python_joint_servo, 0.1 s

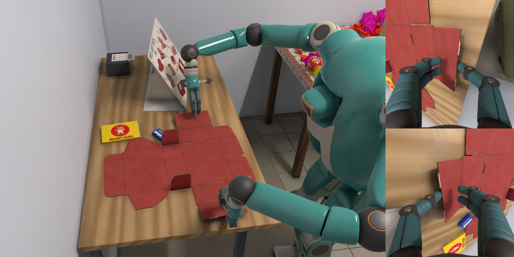R joints 57 66 -45 76 104 -79 -78, 512 -313 49, -3 46 -89, -5 89 46, 30, tips 0 -24 145, 12 23 146, -12 23 146. L joints 55 63 -47 95 95 -70 -52, 482 210 42, 2 -46 -89, -5 89 -46, 30, tips 0 24 146, 12 -23 147, -12 -23 147. Torso joints 467. Base. Camera 674 890 915, -10 -78 -62, -99 13 0
right.servo_j([0.994, 1.144, -0.788, 1.322, 1.812, -1.373, -1.367])
right.gripper.move(0.030)
right.move_thumb(0.000, -0.024, 0.145)
right.move_index(0.012, 0.023, 0.146)
right.move_middle(-0.012, 0.023, 0.146)
left.servo_j([0.963, 1.101, -0.818, 1.660, 1.652, -1.214, -0.909])
left.gripper.move(0.030)
left.move_thumb(0.000, 0.024, 0.146)
left.move_index(0.012, -0.023, 0.147)
left.move_middle(-0.012, -0.023, 0.147)
torso.move(0.467)
base.move(0.000, 0.000, 0.000)

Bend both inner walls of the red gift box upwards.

right.servo_j([0.996, 1.139, -0.790, 1.335, 1.806, -1.369, -1.350])
left.servo_j([0.970, 1.091, -0.822, 1.663, 1.643, -1.214, -0.894])
left.move_index(0.012, -0.024, 0.147)
left.move_middle(-0.012, -0.024, 0.147)
